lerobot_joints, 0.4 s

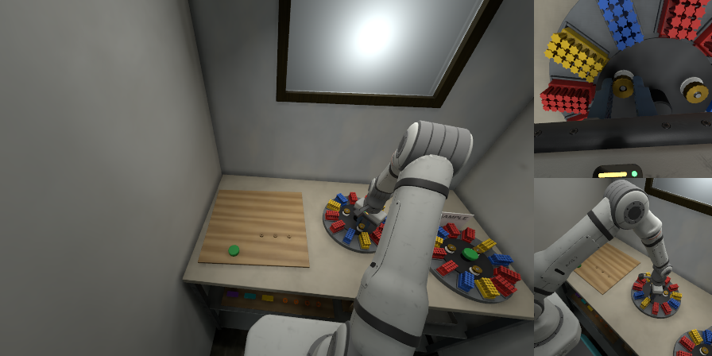R joints 21 48 102 0 30 -152, 564 -193 56, 0 0 -100, 75 67 0, 24. Torso joints 589. Base. Camera 6 158 807, 73 7 -67, 10 -99 0
{"j1.pos": 20.9, "j2.pos": 47.8, "j3.pos": 102.0, "j4.pos": -0.3, "j5.pos": 30.3, "j6.pos": -152.4, "grip.pos": 22, "t1.pos": 589.4, "forward.pos": 0.0, "left.pos": 0.0, "turn_left.pos": 0.0}

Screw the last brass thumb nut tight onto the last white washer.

{"j1.pos": 20.9, "j2.pos": 47.9, "j3.pos": 101.9, "j4.pos": 0.0, "j5.pos": 30.3, "j6.pos": -114.9, "grip.pos": 15, "t1.pos": 589.4, "forward.pos": 0.0, "left.pos": 0.0, "turn_left.pos": 0.0}
